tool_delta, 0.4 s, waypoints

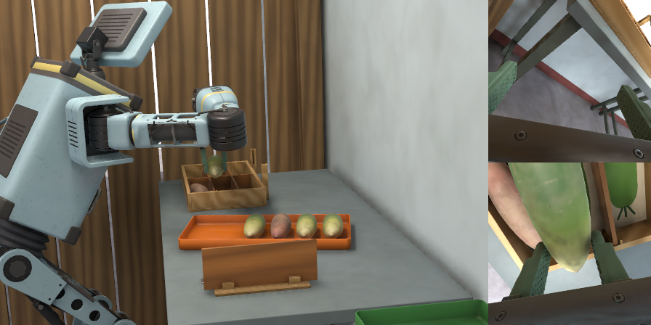R -106 473 2139, 7 100 -5, 100 -6 4, 45. L -535 591 2450, 96 27 -10, 7 -56 -83, 110. Base. Camera 585, -1 21 98, 100 5 0

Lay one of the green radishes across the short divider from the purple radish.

R614458488514489492490 L500500500 B500500500
